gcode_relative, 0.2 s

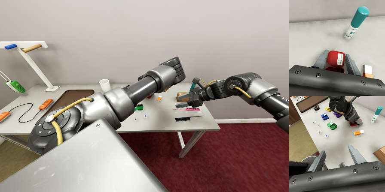R 546 186 167, -24 69 -68, 94 33 0, 69. L 636 484 16, 64 22 -73, 33 -94 0, 51. Camera 110 58 577, 54 51 -67, 69 -72 0

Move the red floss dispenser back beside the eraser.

T1 G91 G1 X0.0 Y0.1 Z0.0
T2 G91 G1 X0.4 Y0.0 Z-0.8 A0.0 B0.0 C0.0 S66.4
